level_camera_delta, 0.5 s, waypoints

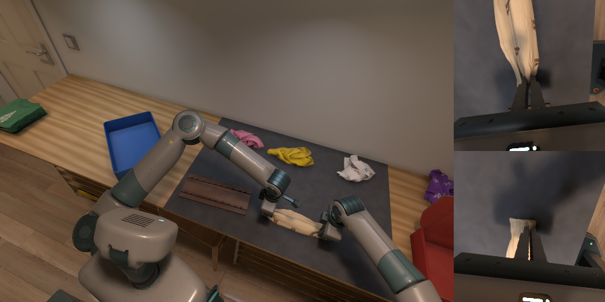R 398 897 393, 5 99 13, -39 14 -91, 4. L 196 897 483, 5 99 13, -39 14 -91, 7. Base. Camera 1820, 3 74 67, 100 -3 0

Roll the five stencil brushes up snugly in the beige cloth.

R504498508456500519496 L503497509457499519499 B500500500
